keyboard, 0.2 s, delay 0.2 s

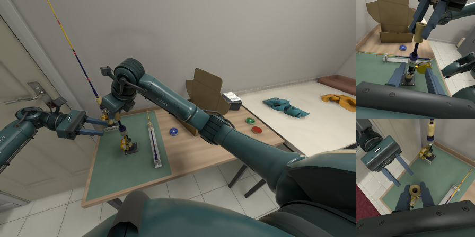R -243 286 356, -56 81 20, 37 2 93, 23. L -308 348 337, 91 38 14, 15 1 -99, 46. Base. Head -17 41. Camera 519, 0 66 75, 100 0 0

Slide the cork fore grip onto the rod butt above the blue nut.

R> x6
